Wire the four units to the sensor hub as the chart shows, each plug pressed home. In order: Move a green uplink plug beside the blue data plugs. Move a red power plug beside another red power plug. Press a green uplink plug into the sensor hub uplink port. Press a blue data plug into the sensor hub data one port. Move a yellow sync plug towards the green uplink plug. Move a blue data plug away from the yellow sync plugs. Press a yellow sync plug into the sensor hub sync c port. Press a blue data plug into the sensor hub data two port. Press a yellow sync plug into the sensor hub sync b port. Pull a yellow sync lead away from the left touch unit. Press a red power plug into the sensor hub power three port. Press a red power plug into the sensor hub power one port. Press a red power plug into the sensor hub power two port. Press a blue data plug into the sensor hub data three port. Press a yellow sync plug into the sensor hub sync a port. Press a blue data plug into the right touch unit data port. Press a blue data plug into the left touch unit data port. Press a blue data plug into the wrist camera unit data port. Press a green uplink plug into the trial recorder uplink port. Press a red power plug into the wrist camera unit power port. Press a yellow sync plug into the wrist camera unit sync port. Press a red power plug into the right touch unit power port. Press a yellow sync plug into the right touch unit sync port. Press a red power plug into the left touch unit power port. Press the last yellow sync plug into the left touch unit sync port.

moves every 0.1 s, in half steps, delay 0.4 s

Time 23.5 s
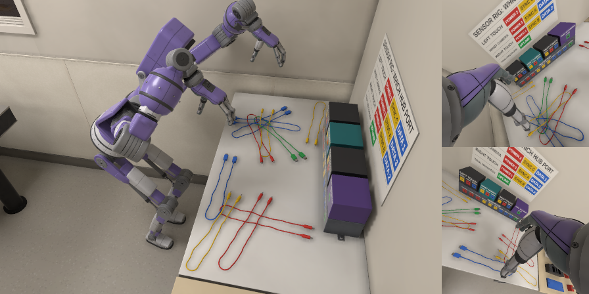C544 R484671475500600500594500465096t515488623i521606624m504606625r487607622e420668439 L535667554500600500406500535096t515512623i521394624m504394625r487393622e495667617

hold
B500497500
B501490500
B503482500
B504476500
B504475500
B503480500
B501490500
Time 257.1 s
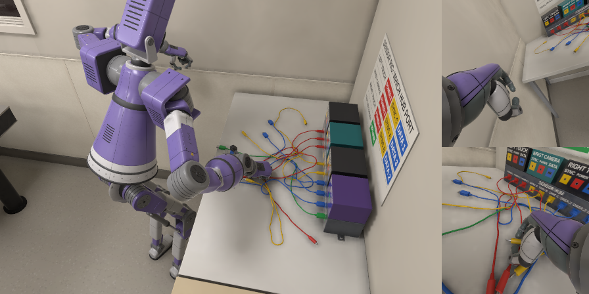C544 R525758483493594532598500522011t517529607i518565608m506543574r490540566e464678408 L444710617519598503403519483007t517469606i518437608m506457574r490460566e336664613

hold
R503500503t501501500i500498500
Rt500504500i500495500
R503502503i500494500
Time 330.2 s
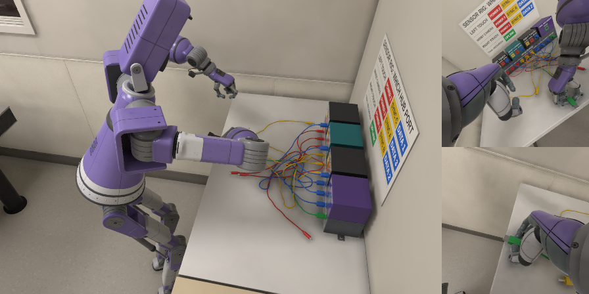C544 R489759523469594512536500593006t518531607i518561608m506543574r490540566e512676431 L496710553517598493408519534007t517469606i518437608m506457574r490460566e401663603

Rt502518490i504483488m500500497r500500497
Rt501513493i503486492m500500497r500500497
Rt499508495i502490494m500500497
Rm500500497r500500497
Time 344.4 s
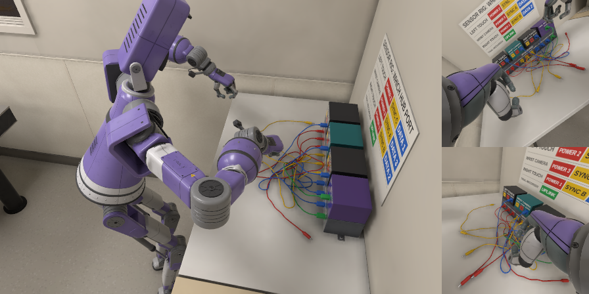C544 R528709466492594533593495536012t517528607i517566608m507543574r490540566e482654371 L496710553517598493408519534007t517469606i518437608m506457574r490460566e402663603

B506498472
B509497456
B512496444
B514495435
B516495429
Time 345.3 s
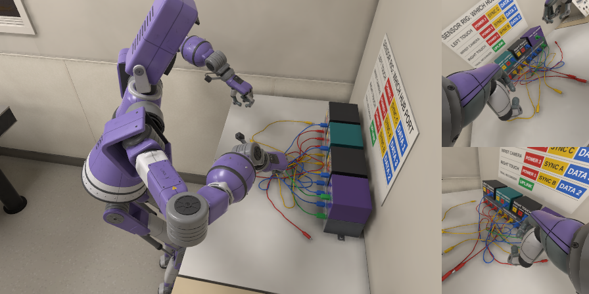C544 R530709443498594534598495518012t517528607i517566608m507543574r490540566e469655360 L515710534516598489416519551007t517469606i518437608m506457574r490460566e428663602

B512496444
B509497456
B506498470
B503499485
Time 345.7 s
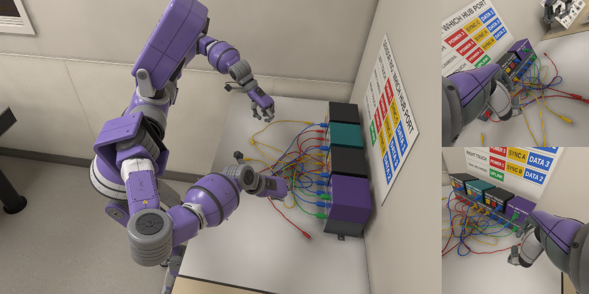C544 R528709417506594534600495496012t517528607i517566608m507543574r490540566e450655349 L532710509513598486429519568007t517469606i518437608m506457574r490460566e462663595

hold
hold
hold
hold
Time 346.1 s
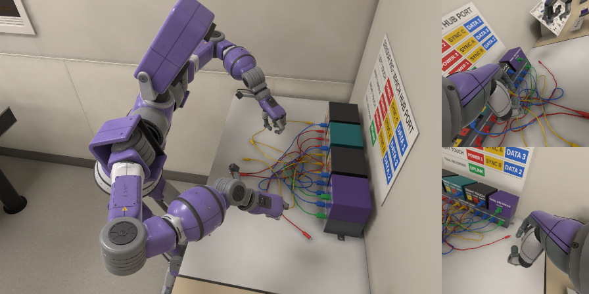C544 R524709404510594533599495484012t517528607i517566608m507543574r490540566e437655345 L539711494511598485438519576007t517469606i518437608m506457574r490460566e482663586

hold
L492508497500512506500t501502500i500498499
L480516492499524510500
L462528485499536516500t500502500
L448536479500546520500i500499500
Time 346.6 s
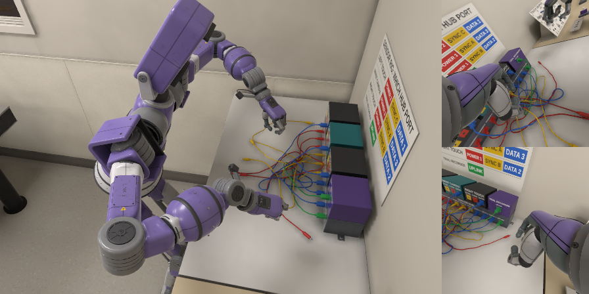C544 R523709404510594533599495484012t517528607i517566608m507543574r490540566e436654345 L539710494511598485438519576007t517469606i518437608m506457574r490460566e483663586

L436538473503552523500
L431538470504554524500
L428536470506554523500
L429540472507552521500
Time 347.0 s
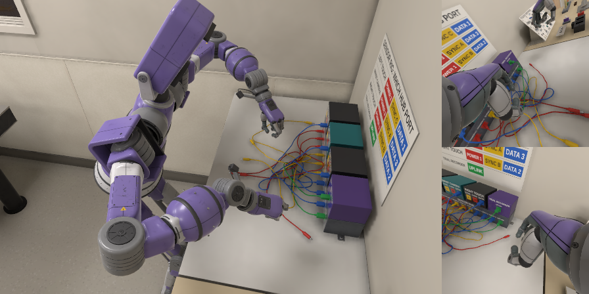C544 R523709404510594533599495484012t517528607i517566608m507543574r490540566e436654345 L535714493502599484449515585010t518471606i518435607m506456575r490460566e484663585

L441562475509546520500
L452584480509540517500e551534452
L467588487507528513500e540534458
L486576494504514504500e523528472
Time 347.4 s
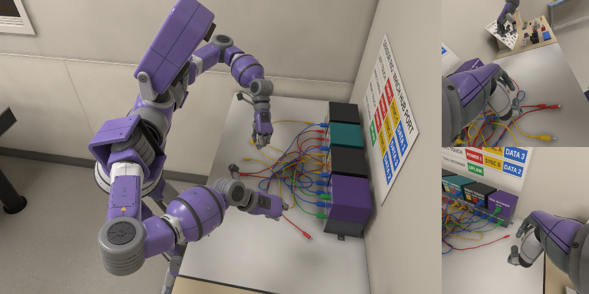C544 R524709404510594533599495484012t517528607i517566608m507543574r490540566e436654345 L520722487481598490482507598010t517471606i518435607m506456575r490460566e492667580

L494558497501506501500
L497540500
L500520500
hold
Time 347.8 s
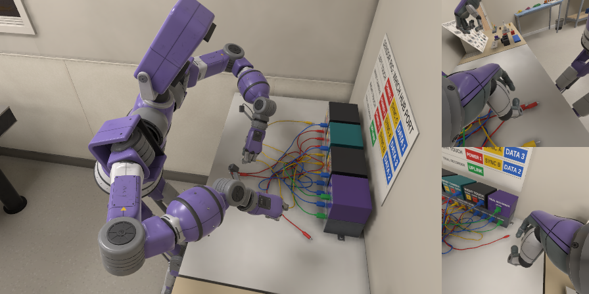C544 R524709404510594533599495484012t517528607i517566608m507543574r490540566e436654345 L509737484468595502510501599010t517471606i518435607m506456575r490460566e501673572

L500500500500500500500
L500500500
hold
L493506501501498496500
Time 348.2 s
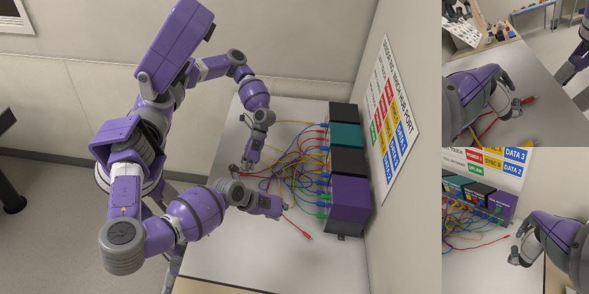C544 R524709404510594533599495484012t517528607i517566608m507543574r490540566e436654345 L508746483468595504513500599010t517471606i518435607m506456575r490460566e503677569

L486512503500494492500
L477522506499492490500
L473530507500492489500
L475536506499492490500
L483534503499494493500
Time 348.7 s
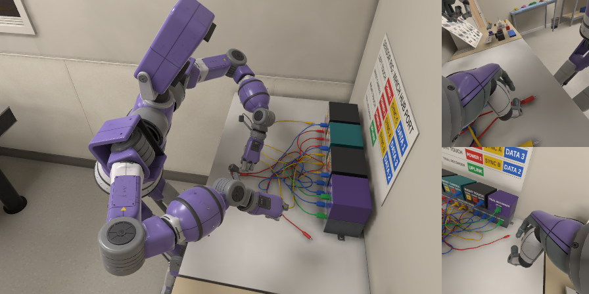C544 R524709404510594533599495484012t517528607i517566608m507543574r490540566e436654345 L507747484470595504511500599010t517471606i518435607m506456575r490460566e502677570

L490532501
L496526501500498497500
L499518501
L500510500
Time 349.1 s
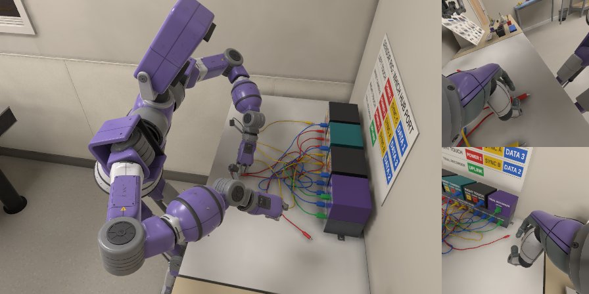C544 R523709404510594533599495484012t517528607i517566608m507543574r490540566e436655345 L502754485476597501506500600010t517471606i518435607m506456575r490460566e498679573

hold
hold
hold
L500502500t500495500i500504500
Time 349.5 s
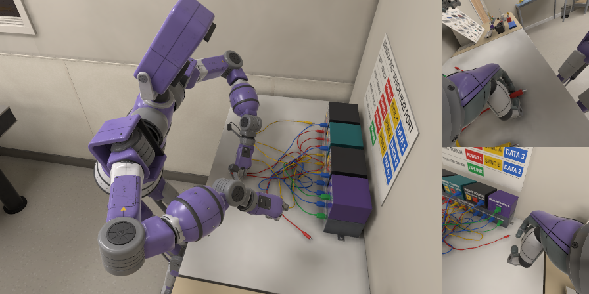C544 R524709404510594533599495484012t517528607i517566608m507543574r490540566e436654345 L502758485477597501505500600010t517471606i518435607m506456575r490460566e498680573

hold
Li500504500
Li500504500
Lt500499500i500504500
L500498500t500499500i500504500
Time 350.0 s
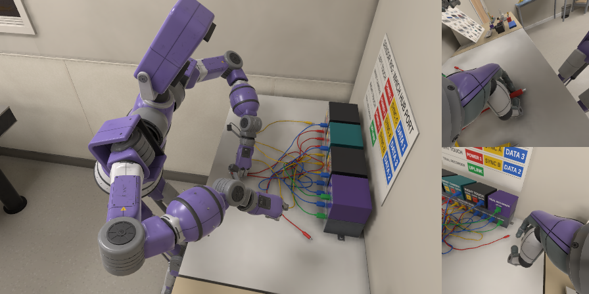C544 R523709404510594533599495484012t517528607i517566608m507543574r490540566e436654345 L502758485478597501505500600008t517469606i518437607m506456575r490460566e498681572

L500490500t500498500i500505500
L500476500t500501500i500501500
L501450501500496500500t501492495i501508495m500500498r500500498
L504426501501488501500t503483489i504515489m500500497r500500497e489464520
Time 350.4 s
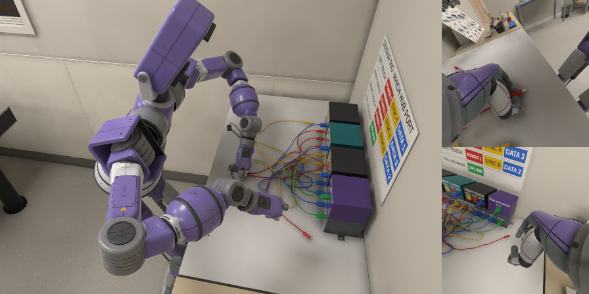C544 R523709404510594533599495484012t517528607i517566608m507543574r490540566e436654345 L502758485477597501505500600002t517466606i518441608m506456575r490460566e498681572

L513402504503472500500t504477485i505520485m500500497e480450528
L523390506504456501500t503479487m500500497r500500497
L534404511504446504500t503478487i505520486m500500497r500500497
L545424514504438504500m500500497
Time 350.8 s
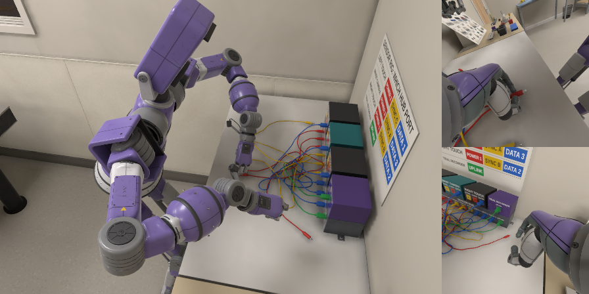C544 R524709404510594533599495484012t517528607i517566608m507543574r490540566e436654345 L502749485477597501501500600000t517464605i519444607m506456573r490460565e496676575

L551448514504434504500i505521485m500500497r500500497
L555466515504434504500m500500497
L557478517504434504500
L557486517503436503500m500500497r500499497
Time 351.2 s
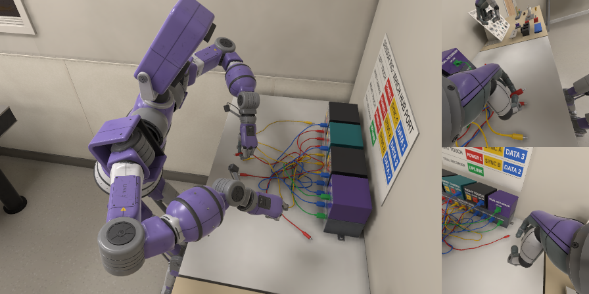C544 R523709404510594533599495484012t517528607i517566608m507543574r490540566e436655345 L509729487477597495465496594000t518463605i519443607m507456569r490460561e490668581

L559490517501434504500
L559496517501436504500
L559498517501434504500i505521484m500499498r500499499e518498487
L559498517501432504500e525498483
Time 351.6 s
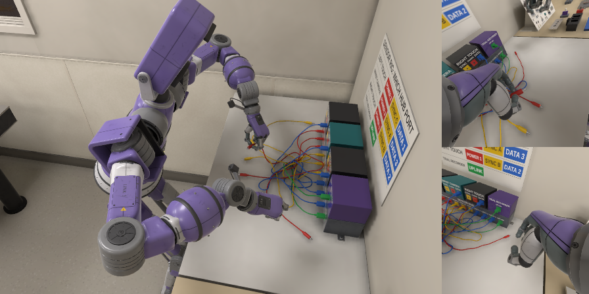C544 R523709404510594533599495484012t517528607i517566608m507543574r490540566e436655345 L521724490478597487426492567000t518463605i519443608m507456566r490459558e488666583

L559498517500436506500e528500480
L561502515500434506500
L558500515499434504500
L558500515499434504500
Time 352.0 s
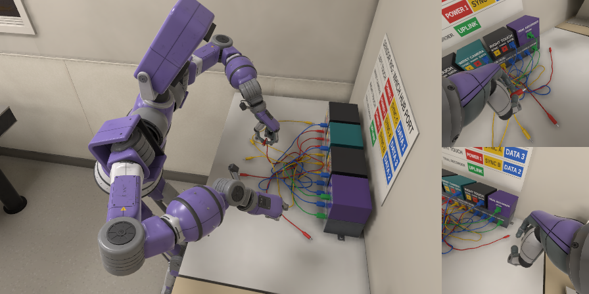C544 R524709404510594533599495484012t517528607i517566608m507543574r490540566e436654345 L533723493483596478404489527000t518463605i519443608m507455563r490458556e491666581

L558500515499436504500
L559502514499436504500
L559504514497434503500e541504459
L561504513497434503500e541502456
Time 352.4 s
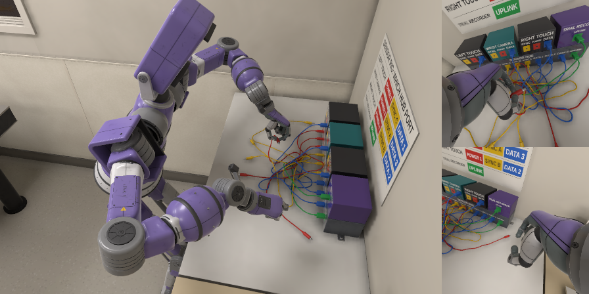C544 R524709404510594533599495484012t517528607i517566608m507543574r490540566e436655345 L546723496491595471403485480000t518463605i519443608m507455563r490458556e498667576

L564506513496434501500e540506452
L565510511496436501500e540510449
L568512508496436501500e540512443
L565516506496442501500e537512443
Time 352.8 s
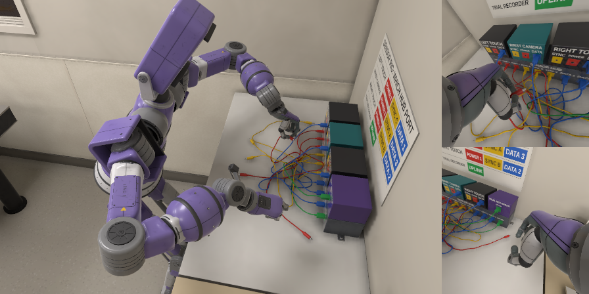C544 R523709404510594533599495484012t517528607i517566608m507543574r490540566e436655345 L559723499503594467423481439000t518463605i519443608m507455563r490458556e506668568

L559518500497450500500
L552522498499460499500
L540518497499474499500
L525516497499484499500
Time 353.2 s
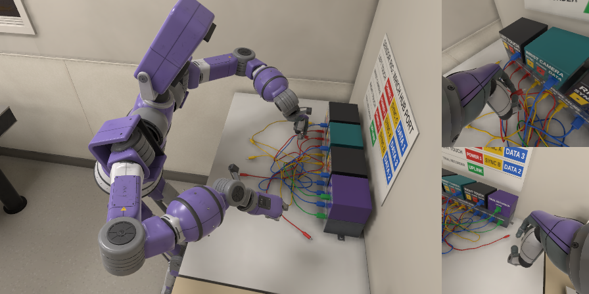C544 R524709404510594533599495484012t517528607i517566608m507543574r490540566e436655345 L572725501515593468454478414000t518463605i519443608m507455563r490458556e512670559

L513508499
hold
hold
hold
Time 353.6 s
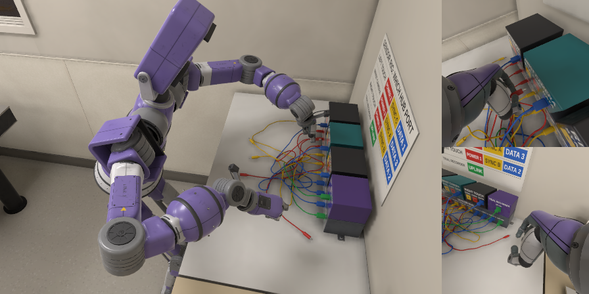C544 R524709404510594533599495484012t517528607i517566608m507543574r490540566e436655345 L582730500523593471478476405000t518463605i519443608m507455563r490458556e518673548

L507500499501504507500
L513500499504506516500
L517500497506508520500t502480487i505521483r500499500
L516502496504508518500
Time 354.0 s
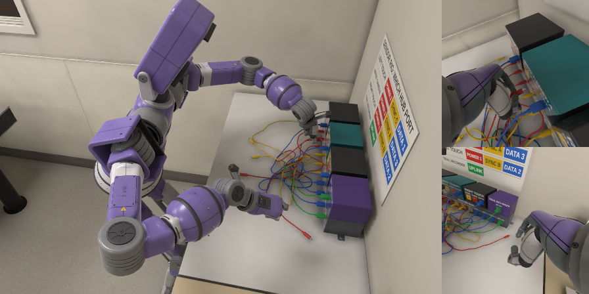C544 R523709404510594533599495484012t517528607i517566608m507543574r490540566e436655345 L583730500523593471479476405000t518463605i519443608m507455563r490458556e518673547

L513500499503504511500
L510498499
L507500499
L510500499
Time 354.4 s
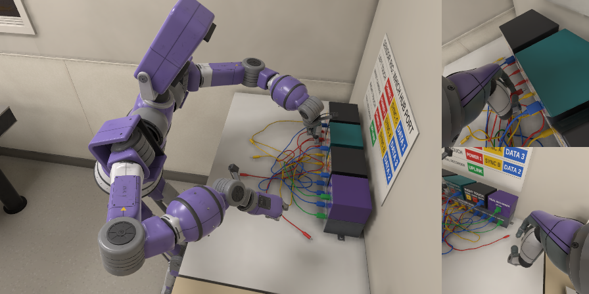C544 R524709404510594533599495484012t517528607i517566608m507543574r490540566e436655345 L585730500512596473477476406000t518463605i519444608m507455563r490457556e520673543

L510500499500496500500
L508498497500490500500
hold
L504500499
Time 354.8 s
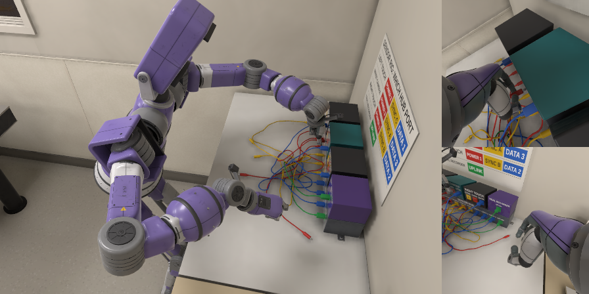C544 R523709404510594533599495484012t517528607i517566608m507543574r490540566e436655345 L587730500509596474477476406000t518463605i519444608m507455563r490457556e521672539

hold
hold
hold
L508500497500490500500
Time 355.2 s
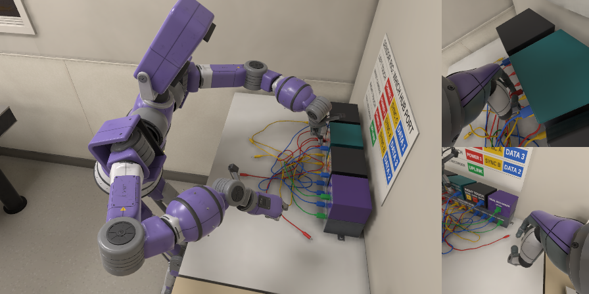C544 R523709404510594533599495484012t517528607i517566608m507543574r490540566e436655345 L588730499510596474481476405000t517463605i519444608m507455563r490457556e522672537

L514498497500482500500
L517498497500484500500
L518498499499490499500
L520498497
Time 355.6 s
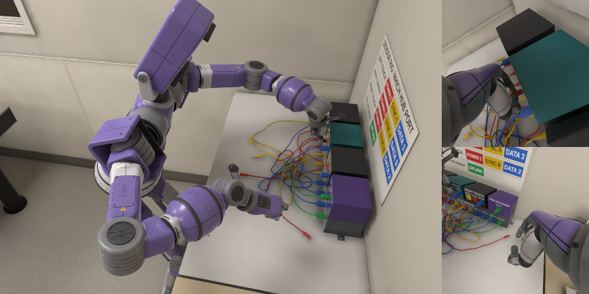C544 R523709404510594533599495484012t517528607i517566608m507543574r490540566e436655345 L588730499510596474482476405000t517463605i519444607m507455563r490457556e522672537

L521498496
L520498494t507479486i505521484
hold
hold
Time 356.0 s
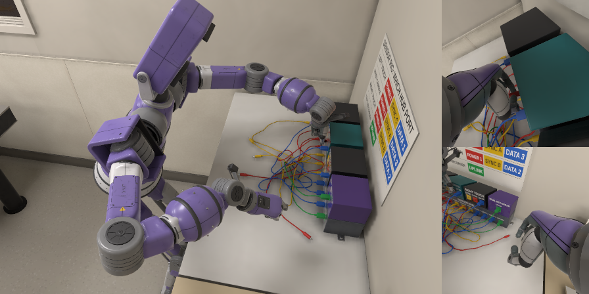C544 R523709404510594533599495484012t517528607i517566608m507543574r490540566e436655345 L590730499512596475492476403000t514463605i519443608m507455563r490457556e523673533

hold
hold
L504498499t504489494i502512493
L497498500t500500499i500501500
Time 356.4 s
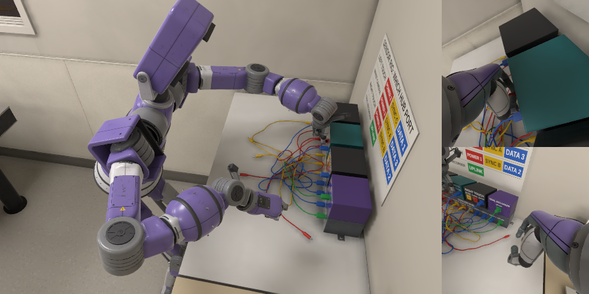C544 R523709404510594533599495484012t517528607i517566608m507543574r490540566e436655345 L591730499512596475492476403000t513462605i518443608m507455563r490457556e523673531

L497498500t499501500i498499500
L499496499t499502500
L496492499t499502500i498498499
L492486500501500499500t500502499i500498499
L483472503507498496500t502504500i500495499m500501504r500501504e499482516
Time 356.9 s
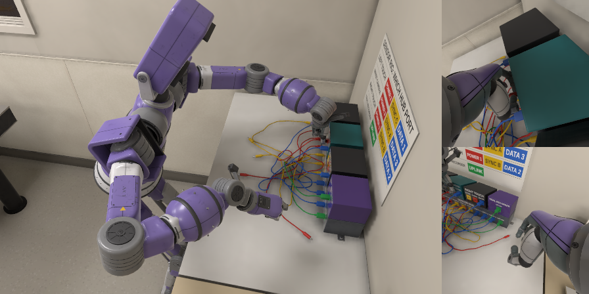C544 R524709404510594533599495484012t517528607i517566608m507543574r490540566e436655345 L590730499513596475492476403000t514463605i522443609m507455563r490457556e523673533

L472462506513498493500t503503501m500502507r500502506e499476521
L458452509520500494500t504502501m500502508r500503507
L446450511525500494500t503501501m500500506r500501505
L449456511527500496500m500499504r500501504e499472513
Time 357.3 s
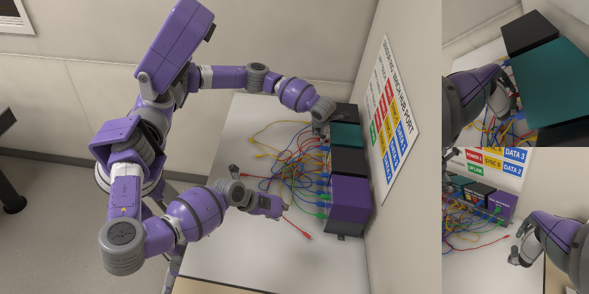C544 R524709404510594533599495484012t517528607i517566608m507543574r490540566e436655345 L590728499513596475491476403003t512466605i518440608m507455563r490457556e523672534

L455466509524500496500i500501500m500499503e500468506
L475482506e500478503
L492494503506498500500r500500501
hold
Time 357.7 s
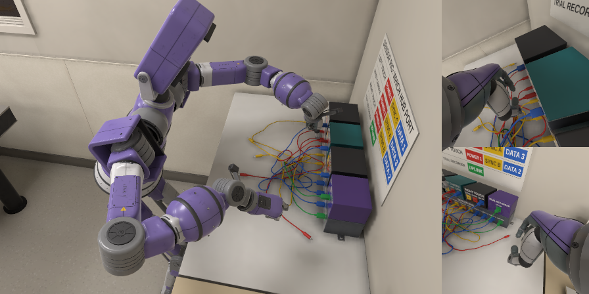C544 R523709404510594533599495484012t517528607i517566608m507543574r490540566e436655345 L580718502519598490491492401007t517469606i518436607m507457572r490460564e522666539

hold
hold
B500505500
B500513501
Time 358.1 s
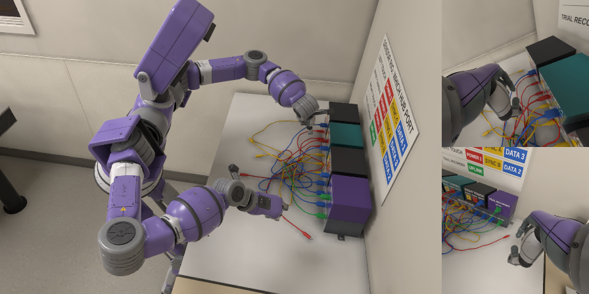C544 R523710404510594533599495484012t517528607i517566608m507543574r490540566e436655345 L576715503520598498491500400007t517469606i518437607m507456574r490460566e522663540

B501522501
B501527501
B501527500
B501523500
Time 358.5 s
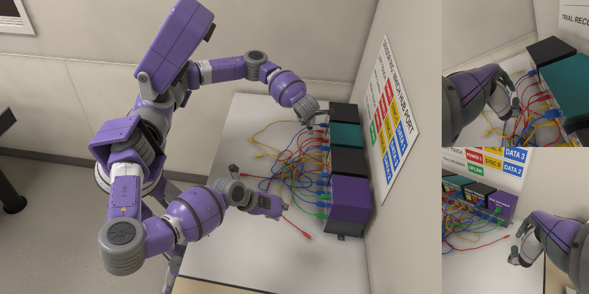C544 R524710404510594533599495484012t517528607i517566608m507543574r490540566e437655347 L576715503520598499492501400007t517469606i518437607m507456574r490460566e523663541

B501515500
hold
hold
hold
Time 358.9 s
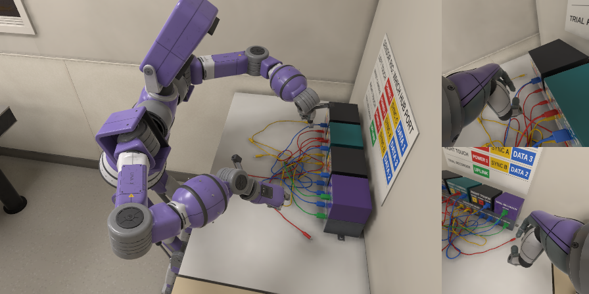C544 R526709414509594533599495485012t517528607i517566608m507543574r490540566e439655355 L579715514520598499492500400007t517469606i518437607m507456574r490460566e525663550

hold
hold
hold
hold
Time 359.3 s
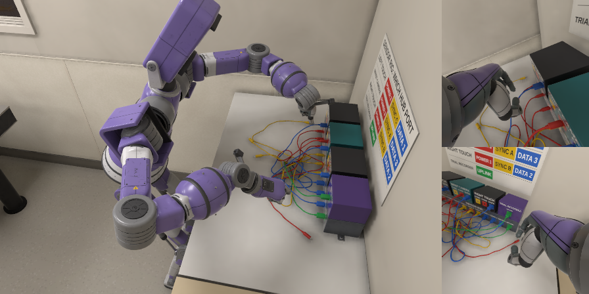C544 R527709418510594533599495485012t517528607i517566608m507543574r490540566e440654359 L580715517520598499492500400007t517469606i518437607m507456574r490460566e526663553

hold
L497500500500512500500t500502500i499498500e496488513
L494502500500528500500e492478525
L486504500500544497500
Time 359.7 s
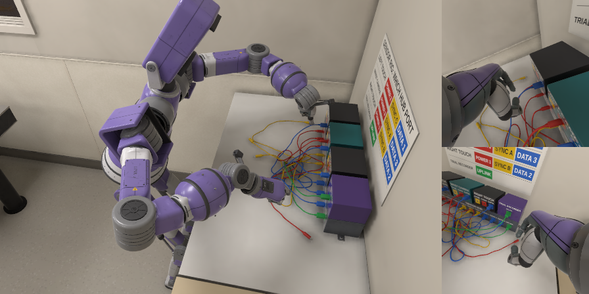C544 R527709418510594533599495485012t517528607i517566608m507543574r490540566e440655358 L580715517520598499492500400007t517469606i518437607m507456574r490460566e526663553

L479508499500554497500
L473510499499560499500
L472510497499562499500e466494565
L469510494497564497500e462500567
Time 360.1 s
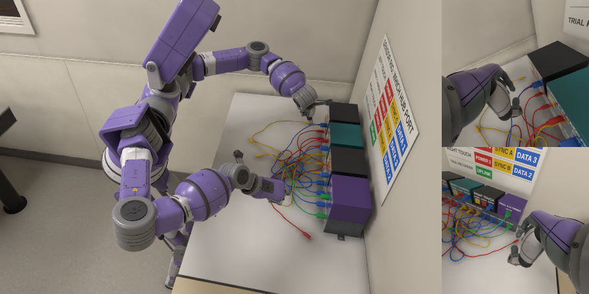C544 R527709418510594533599495485012t517528607i517566608m507543574r490540566e440654358 L579715517520598496479501402009t517471606i518436607m507456574r490460566e524660558

L467510493496564499500e458506565
L466510494497564500500
L467506496496562499500
L465510496497564500500
